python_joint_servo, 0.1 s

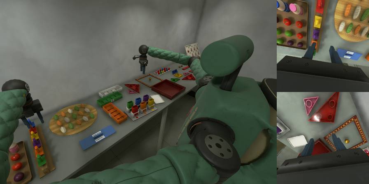R joints 73 77 -61 110 91 -103 -11, 661 -538 1002, 0 0 -100, 68 -73 0, 60. L joints 98 50 -92 88 -85 94 16, 869 352 1003, 0 0 -100, -37 -93 0, 46. Torso joints 577. Base. Camera 180 552 1515, 37 -76 -54, -90 -44 2
right.servo_j([1.276, 1.349, -1.056, 1.923, 1.584, -1.795, -0.192])
right.gripper.move(0.060)
left.servo_j([1.713, 0.868, -1.609, 1.533, -1.488, 1.638, 0.283])
left.gripper.move(0.046)
torso.move(0.577)
base.move(0.000, 0.000, 0.000)

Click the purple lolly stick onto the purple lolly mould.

right.servo_j([1.275, 1.348, -1.057, 1.920, 1.583, -1.794, -0.194])
left.servo_j([1.702, 0.871, -1.612, 1.528, -1.495, 1.628, 0.275])
left.gripper.move(0.032)
